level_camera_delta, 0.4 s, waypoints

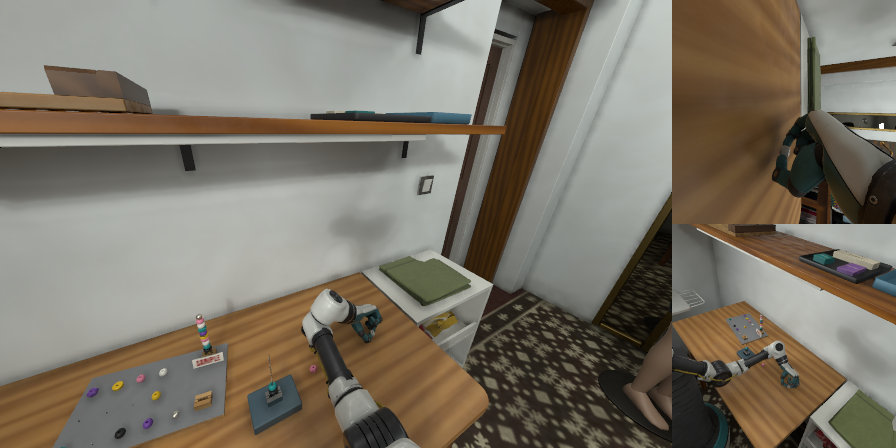R 138 618 539, 57 77 -28, 43 0 90, 5, tips 18 32 107, 18 60 108, 6 44 67, -10 41 60, -21 40 54. Base. Camera 628, 1 40 92, 100 -3 0

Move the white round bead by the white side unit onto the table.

R498506498500500500497t500501499i500497498m500500500r501499500l500500500 B500500500
